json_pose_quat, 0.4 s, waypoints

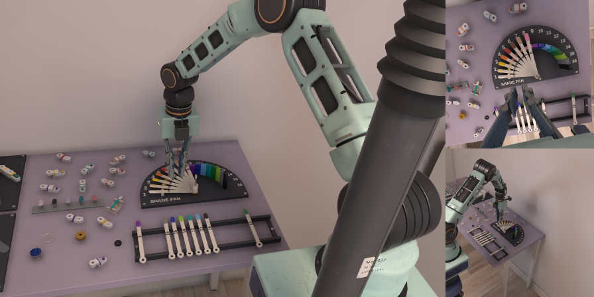R 550 213 898, 0 0 -100, 6 -100 0, 15. Base. Camera -345 382 1626, 77 -25 -58, -25 -96 9
{"arm": {"position": [0.550, 0.213, 0.898], "rotation": [0.001, -1.000, -0.031, -0.002], "gripper": 0.015}, "base": [0.000, 0.000, 0.000]}

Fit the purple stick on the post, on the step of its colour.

{"arm": {"position": [0.444, 0.304, 0.881], "rotation": [0.001, -1.000, 0.000, 0.002]}}
